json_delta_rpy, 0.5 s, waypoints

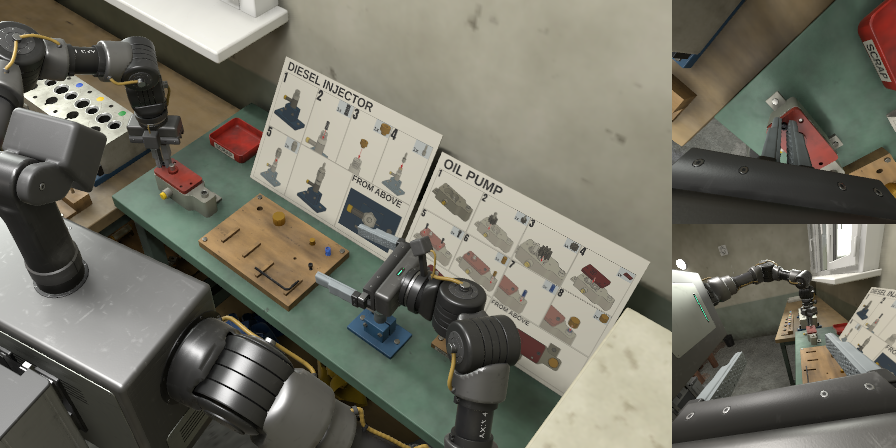R 382 -235 295, 11 99 -7, 99 -11 3, 110. L 594 353 72, 0 0 -100, 42 -91 0, 9. Camera -276 -589 1191, 59 33 -74, 48 -88 -1

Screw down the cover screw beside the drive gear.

{"right": {"position": {"x": -0.1, "y": -0.2, "z": -0.2}}, "left": {"position": {"x": 0.2, "y": 0.0, "z": 0.8}, "rotation": {"roll": 0.0, "pitch": 0.0, "yaw": -61.4}, "grip": 0.00}}
